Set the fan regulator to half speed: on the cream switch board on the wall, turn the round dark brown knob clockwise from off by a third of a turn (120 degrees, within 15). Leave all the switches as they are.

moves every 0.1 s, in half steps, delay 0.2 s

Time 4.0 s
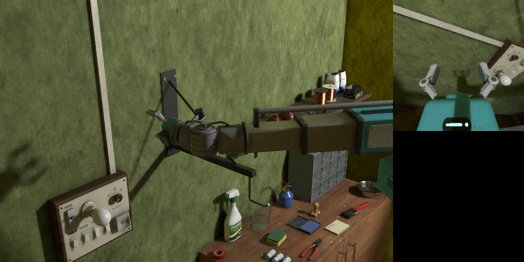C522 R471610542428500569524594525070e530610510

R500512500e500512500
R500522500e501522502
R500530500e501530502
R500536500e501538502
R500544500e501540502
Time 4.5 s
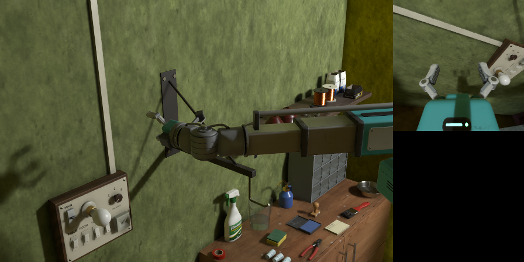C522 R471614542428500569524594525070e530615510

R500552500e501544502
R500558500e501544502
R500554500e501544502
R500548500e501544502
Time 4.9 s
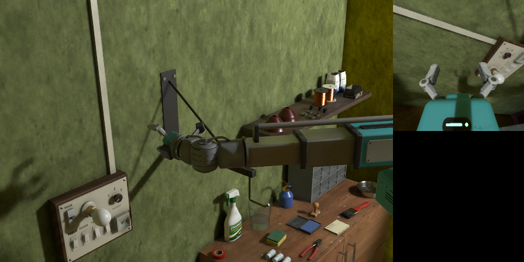C522 R471625542428502569525594524070e530624510

R500550500e501544502
R500550500e501544502
R501552502e501544502
R501552502e501544502
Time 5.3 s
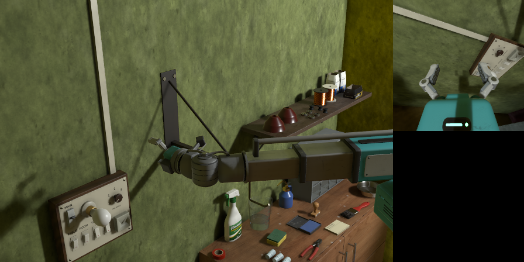C522 R471634542428502569525594523070e530634510

R500550500e501544502
R500550500e500544500
R500548500e500544500
R500548500e500544500
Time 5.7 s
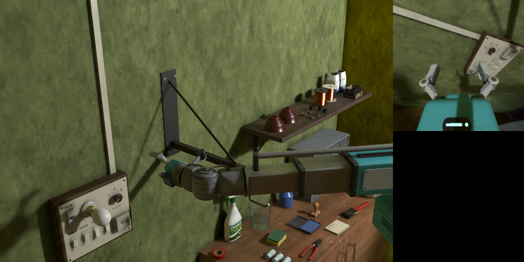C522 R471644542428502569525594523070e530644510

R500548500e500544500
R500548500e501544502
R500552500e501544502
R500552500e501544502
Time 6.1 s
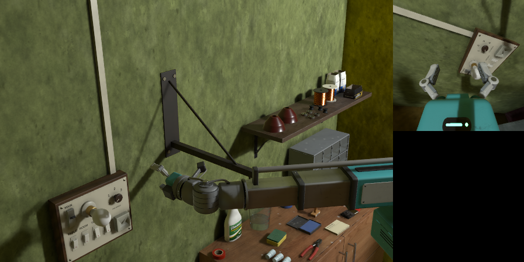C522 R471654542428502569525594524070e530654510

R500548500e501544502
R500550500e501544502
R500550500e501544502
R500550500e501544502
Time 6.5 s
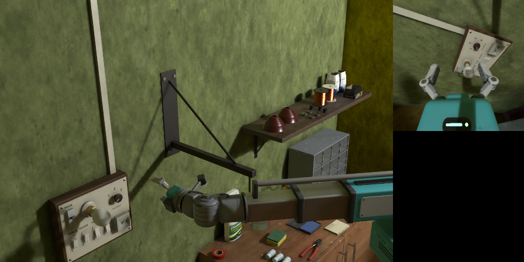C522 R471664542428502569525594524070e530664510

R500550500e501544502
R500548500e501544502
R500550500e501544502
R500548500e501544502
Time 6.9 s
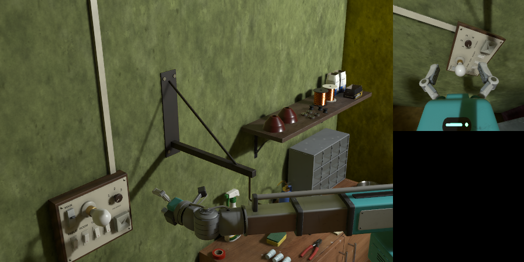C522 R471674542428502569525594524070e530674510

R500542500e503544500
R500534500e503540500
R501524502e503528500
R503514500e503514500
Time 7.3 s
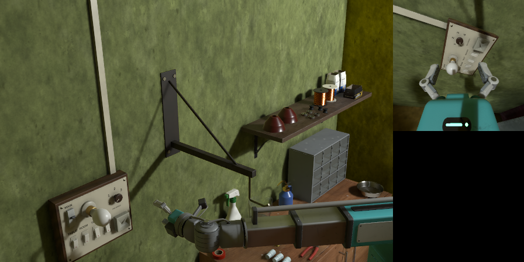C522 R471683542428500569524594524070e530684510

hold
R500500500
hold
hold
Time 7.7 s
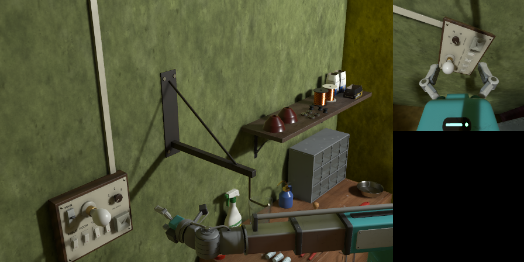C522 R471686542428500569524594525070e530686510

hold
R483498508500500500486
R465498520
R445498534501500502500
R431496542
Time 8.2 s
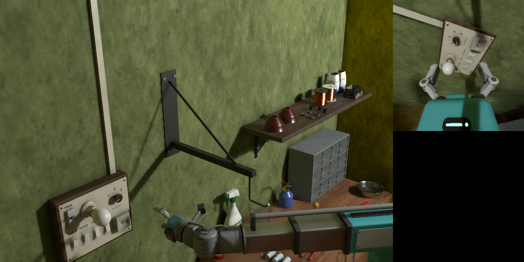C522 R467686544428500569524594525067e527686512

R422496553501500502500
R421496558501500502500
R431496558501500502500
R442496549501500502500
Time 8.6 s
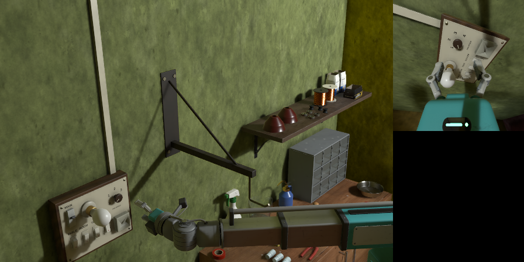C522 R451685555428498570523594526056e511686521

R459496538
R472498525
R487498513
hold
